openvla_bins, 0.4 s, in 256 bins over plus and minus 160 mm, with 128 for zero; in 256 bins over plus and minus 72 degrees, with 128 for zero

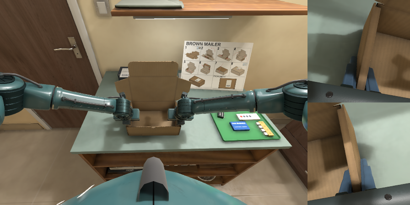R 118 86 675, 0 32 95, 100 -1 1, 9. L -122 87 674, -1 32 95, 100 -1 2, 9. Base. Head 0 45. Camera 563, 0 -71 -71

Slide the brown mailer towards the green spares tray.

138 121 134 128 129 128 10 138 121 135 128 129 128 0 128 128 128 128 128
